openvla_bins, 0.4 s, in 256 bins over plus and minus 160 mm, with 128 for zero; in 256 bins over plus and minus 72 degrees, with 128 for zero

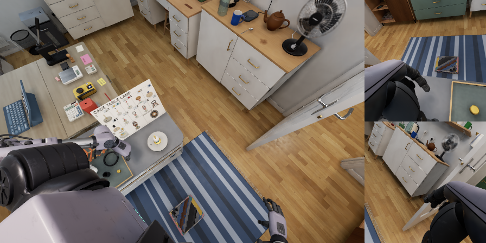R 428 473 723, 6 16 98, 39 -91 13, 96, tips 15 -12 123, 26 106 124, 5 106 125, -16 106 122, -40 102 103. L -365 215 844, -32 51 80, -92 -38 -13, 31, tips 15 -15 124, 23 -78 126, 5 -43 74, -11 -41 66, -27 -38 59. Base. Head 44 67. Camera 1008, 0 -39 -92

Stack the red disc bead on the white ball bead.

128 128 128 128 128 128 255 128 128 128 128 128 128 128 128 128 128 128 128 128 128 128 83 188 113 119 143 169 82 128 128 128 128 128 128 128 128 128 128 128 128 128 128 128 128 128 128 128 128
